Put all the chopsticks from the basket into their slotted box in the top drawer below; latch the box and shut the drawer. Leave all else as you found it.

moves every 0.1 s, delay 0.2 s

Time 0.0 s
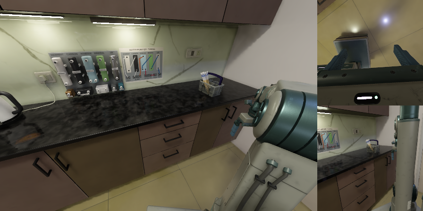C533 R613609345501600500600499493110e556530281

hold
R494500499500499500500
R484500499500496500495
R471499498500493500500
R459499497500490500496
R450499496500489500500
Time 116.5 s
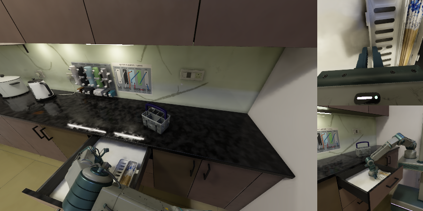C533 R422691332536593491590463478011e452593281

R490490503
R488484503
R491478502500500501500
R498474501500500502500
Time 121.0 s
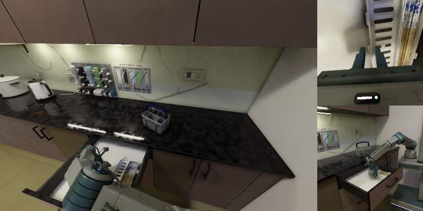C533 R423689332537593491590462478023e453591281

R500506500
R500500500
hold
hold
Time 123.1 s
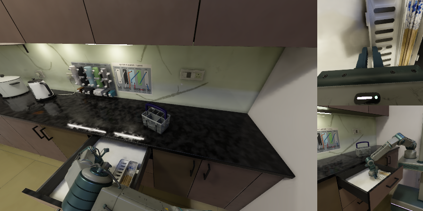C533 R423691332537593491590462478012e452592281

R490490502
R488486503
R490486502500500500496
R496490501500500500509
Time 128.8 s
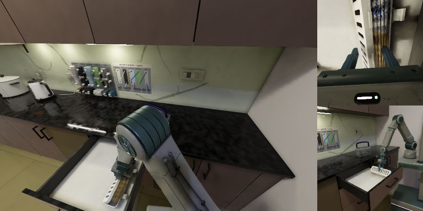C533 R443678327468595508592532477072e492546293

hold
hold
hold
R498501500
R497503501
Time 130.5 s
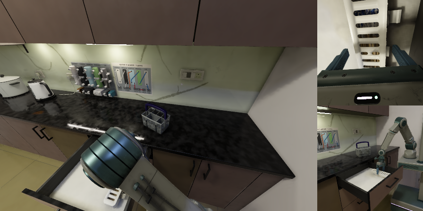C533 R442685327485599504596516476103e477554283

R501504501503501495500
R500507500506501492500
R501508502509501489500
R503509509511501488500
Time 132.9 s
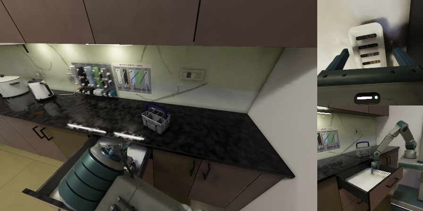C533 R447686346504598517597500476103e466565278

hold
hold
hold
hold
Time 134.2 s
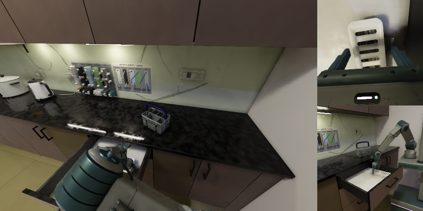C533 R447686343504598519598500478096e466565277

R502513501506498499500
R503510510504499499500
R503503512502500500500
R502495509
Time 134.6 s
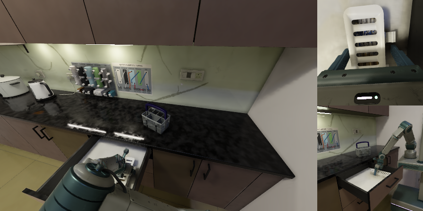C533 R447691340505596529599500484096e463567270

R500490506
R500489505499500500500
R500491506498500500500
R500494507496500501500
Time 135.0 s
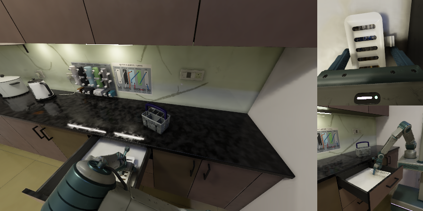C533 R448688344505595530599500483096e463567272

R500497507494500501500
R501499507493500501500
R501500506494500501500
R501500504495500501500
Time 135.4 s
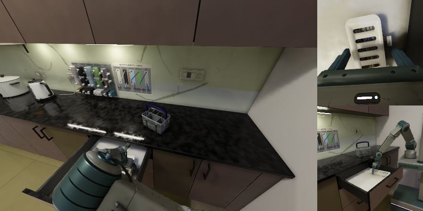C533 R448687347504597523599500483096e466565278

hold
hold
hold
hold
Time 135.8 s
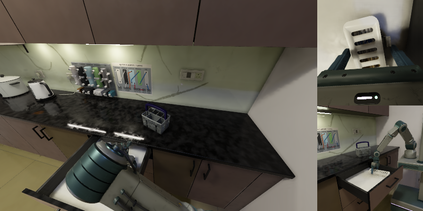C533 R448687348503598518599500483096e467565281

hold
R500500500500500500514
hold
hold
hold
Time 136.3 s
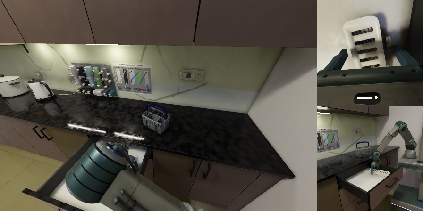C533 R448687348503598518599500483110e467565281

R500500501500499500500
R500499502499497500500
R500499504497496501500
R500499505497495501500
R501499506497495501500
R500499505497495500500
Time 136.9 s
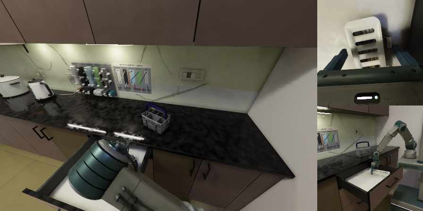C533 R448687349502599517599500487110e468564284

R500499505497495500500
R500500503497496500500
R500499502498497501500
hold
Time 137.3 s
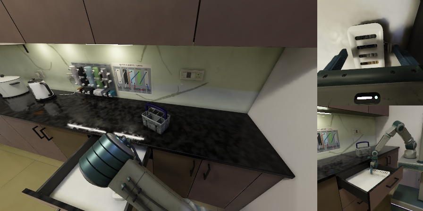C533 R448686351501599512600500494110e470564288

hold
hold
R500500500500500500460
hold
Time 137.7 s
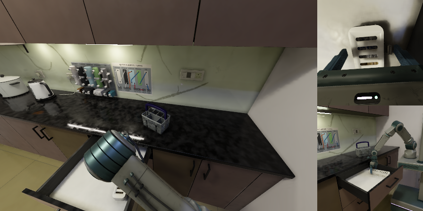C533 R448686352500599511600500497110e471564290

hold
hold
R500501500
R500501500500500500500
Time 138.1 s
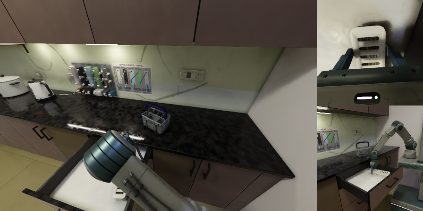C533 R448686352500599511600500497081e471564290

hold
hold
R501501497500503500500e498501496
R502501494500505500500e497501493
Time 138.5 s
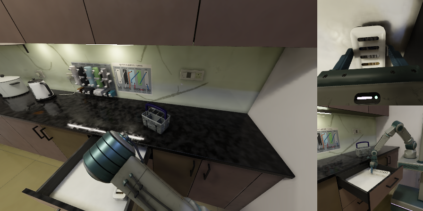C533 R448686352501599511600500497081e470564290

R502500492500507501500e497500492
R502500492500508501500e497499492
R502500493500508500500e498500493
R502500494500507500500
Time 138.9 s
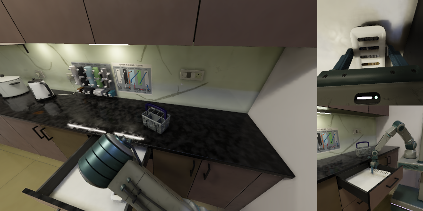C533 R449686349501599511599500489081e469564287

hold
R500500499
hold
hold
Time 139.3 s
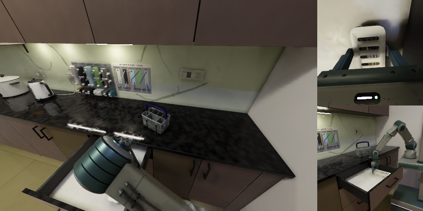C533 R449686347502599510598500482081e469563285

R500500500500500500514
hold
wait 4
R499500495499500500500
R498501487497501501500
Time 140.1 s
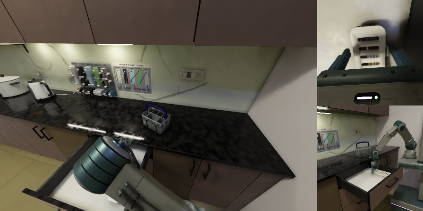C533 R449686347502599510598500482095e469563285

R497502478494501501500
R497504471489500502500
R496505468486500503500
R495506470483500504500
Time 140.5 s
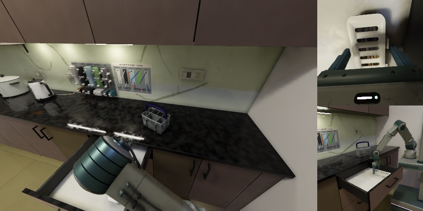C533 R448686341501600504598500481095e469562284

R494507470483500503500
R494508470484500503500
R495506470487500503500e500504509
R496504475491500502500
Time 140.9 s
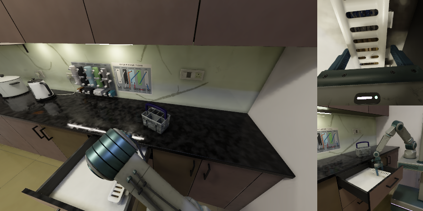C533 R446689327497598481598500481095e472562290

R496502480495500501500
R497499485
R498495489
R499491494
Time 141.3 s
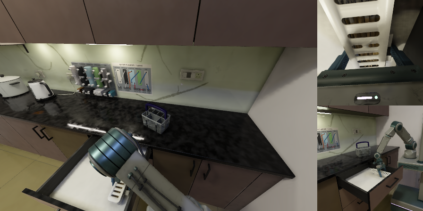C533 R444691318494595470598500481095e472563292

R499489497
R498490497501500500500
R498493497
R499496499
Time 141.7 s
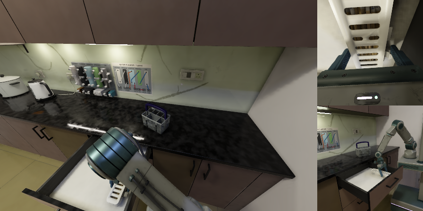C533 R444687315494595470598500481095e473561290

hold
hold
hold
R500500500500500500515
hold
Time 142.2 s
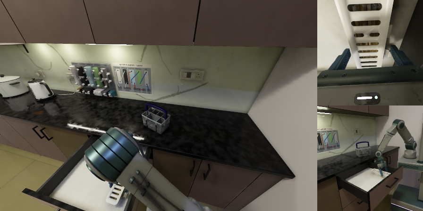C533 R443686315494595471598500481095e474559288

hold
hold
R501500499502500500500
R501501498504501500500
R500501496505502500500
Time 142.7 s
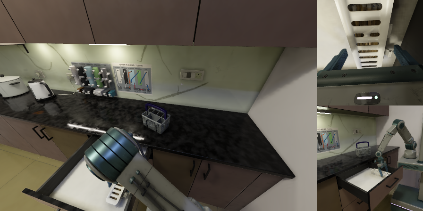C533 R443686315494596471598500481110e474559288

R500502495506502500500
R500502495506502501500
R500501495506502501500
R501501496506502501500
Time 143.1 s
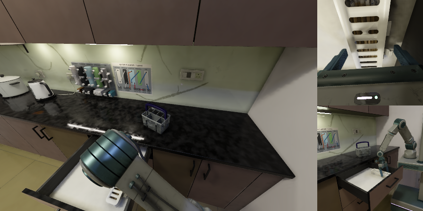C533 R443687313493597479598502479110e474557284

R501502495507502500500
R500502495506502500500
R499501496505502501500
R500501498504501501500
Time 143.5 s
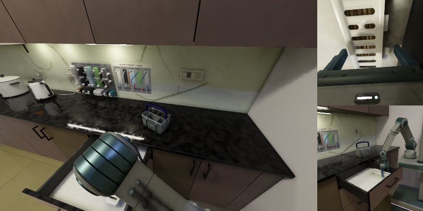C533 R444687311492599487597505476110e474556280

hold
hold
hold
R501500500500500500486
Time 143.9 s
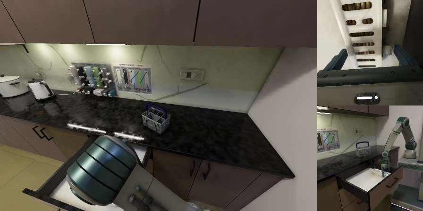C533 R443688310491599492597507475110e475555278

R500499500
hold
hold
R499501500499500499490
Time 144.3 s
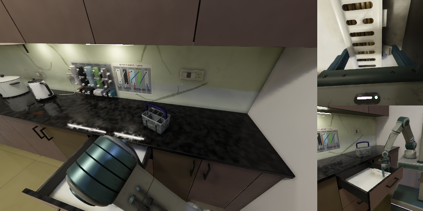C533 R443687310491599492597507475098e475554278

R497501501499500497500
R495502501499500496495
R496498501499500495500
R497496500499500495488
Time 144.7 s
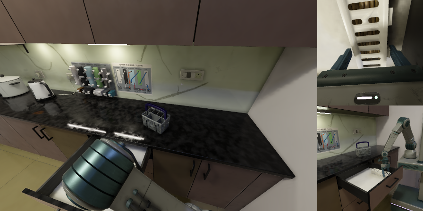C533 R443688310494599491597503475083e473555276

R498498501499500495500
R499498500499500497500
hold
R500499500500500499500
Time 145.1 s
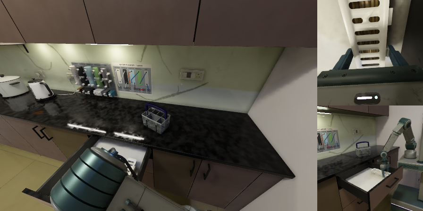C533 R441687311501599489597496475081e470558273

R500500500
hold
R501498500501500500527
R500494500
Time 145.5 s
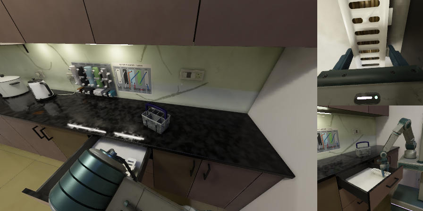C533 R441687311502599489597495475081e470559273

R500485500501500501500
R500474501502500501500e512485487
R496463497503499500495e516481478
R488457490504498500500e518480472
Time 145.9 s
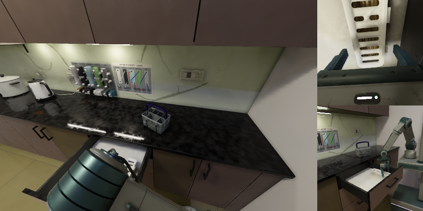C533 R441682311501600490597496475108e471557271

R479460482506497500486
R470468475506496500500
R464476469506495500489
R462478468506495500500
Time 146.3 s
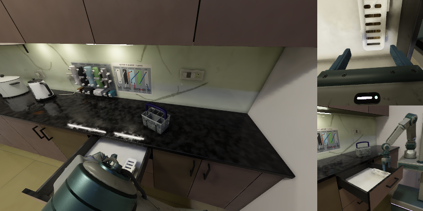C533 R433664304501600498598498479093e479548258

R463478467506495500490
R463479468506495500500
R463479468506494500489
R462479467506494500500e498504488
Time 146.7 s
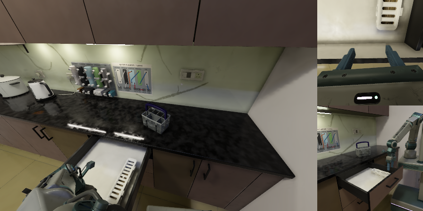C533 R417655290501600507599500486072e479549246

R463484466507494500485e496504497
R464492466508493500500e492507499
R470508465508492500482e488512496
R479526468508491500500e485516495
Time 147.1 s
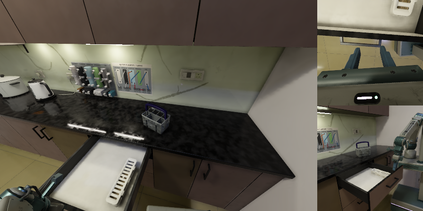C533 R404648278501599516600500493046e478551242

R488541475508491500488e484519494
R493548481507492500500e482521495
R497549490504494500500e482522495
R501546501502497500500e484521497
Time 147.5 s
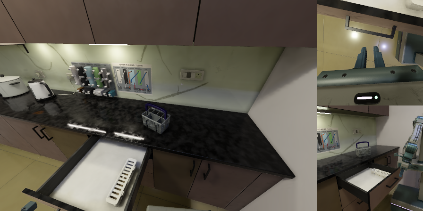C533 R395660266498596528600500506016e472558240

R503538508
R503526508
R502514506
R501506502
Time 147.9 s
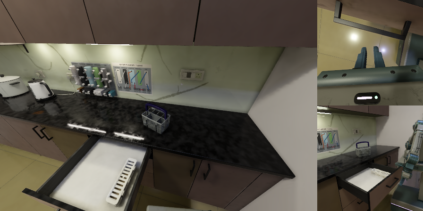C533 R395678266497595531599499510016e465567239

hold
hold
hold
R502499508
R505498517
